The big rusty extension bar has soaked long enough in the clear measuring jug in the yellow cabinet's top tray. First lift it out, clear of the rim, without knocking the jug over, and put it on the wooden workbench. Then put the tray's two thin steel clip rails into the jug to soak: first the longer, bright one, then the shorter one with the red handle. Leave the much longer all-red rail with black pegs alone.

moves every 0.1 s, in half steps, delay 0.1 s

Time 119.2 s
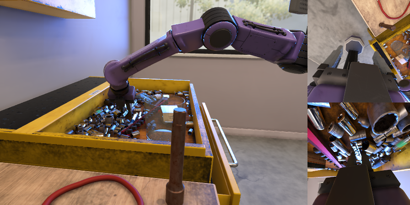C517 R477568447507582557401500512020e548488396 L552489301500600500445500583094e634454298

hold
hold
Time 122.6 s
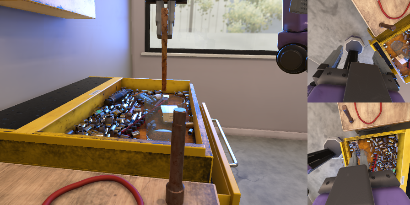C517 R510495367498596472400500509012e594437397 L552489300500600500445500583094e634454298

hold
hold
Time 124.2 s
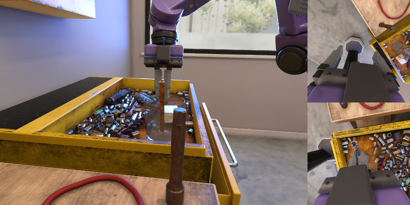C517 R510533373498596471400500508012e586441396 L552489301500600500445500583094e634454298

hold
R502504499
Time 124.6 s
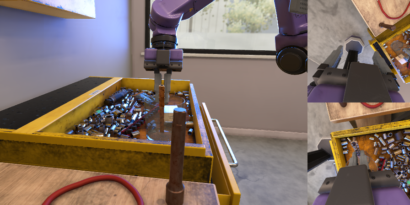C517 R510535373498596471400500508012e585441396 L552489301500600500445500583094e634454298

hold
hold
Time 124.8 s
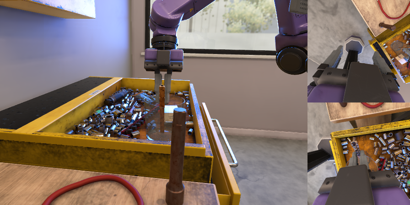C517 R510535373498596471400500508012e585441396 L552489301500600500445500583094e634454298

R500500500500500500510
hold
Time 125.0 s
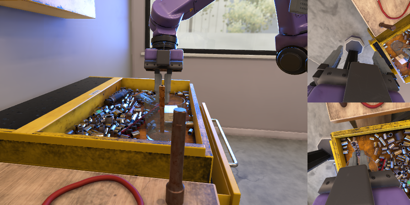C517 R510535373498596471400500508012e585441396 L552489301500600500445500583094e634454298

hold
hold
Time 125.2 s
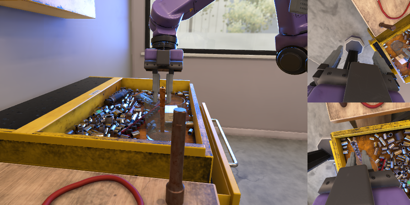C517 R510535373498596471400500508022e585441396 L552489301500600500445500583094e634454298

hold
hold
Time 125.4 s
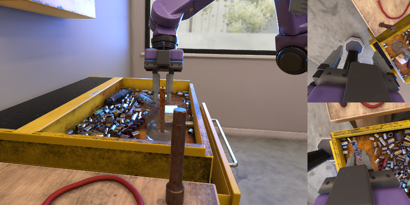C517 R510535373498596471400500508022e585441396 L552489301500600500445500583094e634454298

R502488506
R501476516
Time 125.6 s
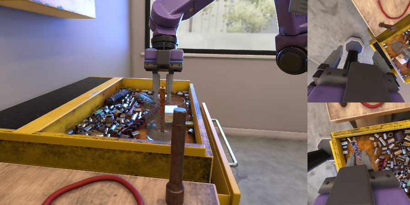C517 R510535373498596471400500508022e585441396 L552489301500600500445500583094e634454298

R499456534502500499500
R493446555504500499500
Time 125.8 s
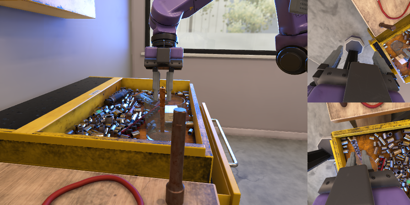C517 R510533374498596471400500508022e585441396 L552489300500600500445500583094e634454298

R481448577512500500500e503496512
R470464596518500498500e487504506
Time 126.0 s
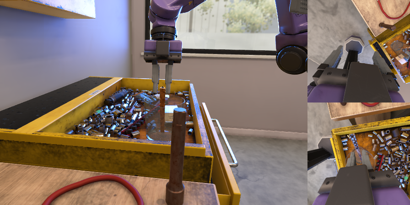C517 R510529378498596472400500508022e586440398 L552489300500600500445500583094e634454298

R452486613527502497500
R439506623533502495500
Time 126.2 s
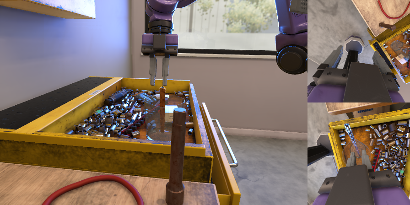C517 R507526386498597477400500508022e586440399 L552489301500600500445500583094e634454298

R434524629536502496500
R433536632538502497500
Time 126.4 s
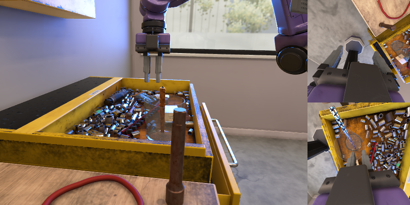C517 R502526396499599485400501509022e583442399 L552489300500600500445500583094e634454298

R436548630538502497500e427554495
R441558626538502497500e427562490
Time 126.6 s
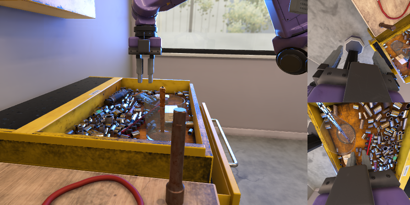C517 R497529406501600495400501510022e577445399 L552489301500600500445500583094e634454298

R445568621538500497500
R449578619539500498500
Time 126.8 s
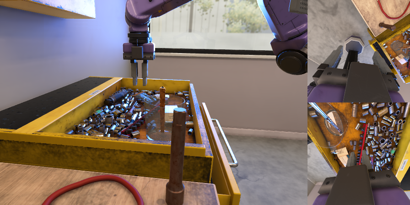C517 R492533416502600505401501510022e571450399 L552489301500600500445500583094e634454298

R451586615539500498500
R454590613538502499500
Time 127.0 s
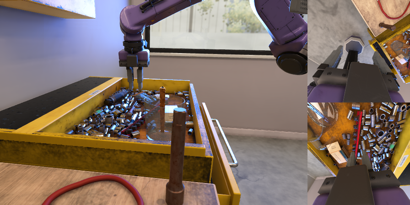C517 R488539425503599516401501510022e565455399 L552489300500600500445500583094e634454298

R458584604535502499500
R463574593531502499500
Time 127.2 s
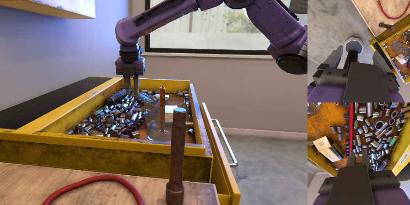C517 R485546434504597525401501511022e560462399 L552489301500600500445500583094e634454298

R470558572523500499500
R481540551517500501500
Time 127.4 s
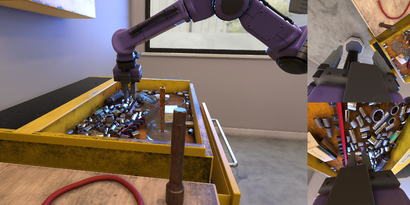C517 R482552441505594533401501512022e555469399 L552489301500600500445500583094e634454298

R489522527510500501500
hold
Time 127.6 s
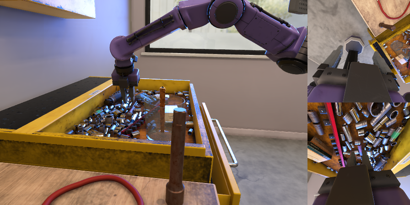C517 R480555445505593537401500512022e552474400 L552489301500600500445500583094e634454298

hold
hold
